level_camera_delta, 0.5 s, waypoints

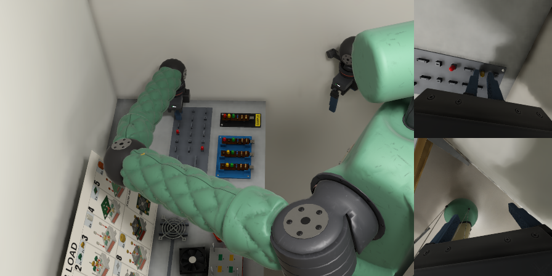R 363 1381 1161, -1 100 0, 68 1 74, 110. L -185 1476 1196, 0 100 0, 8 0 100, 19. Base. Camera 2359, -5 80 59, 100 6 0

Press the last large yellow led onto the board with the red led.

R500500500 L500505499500500500488 B500500500
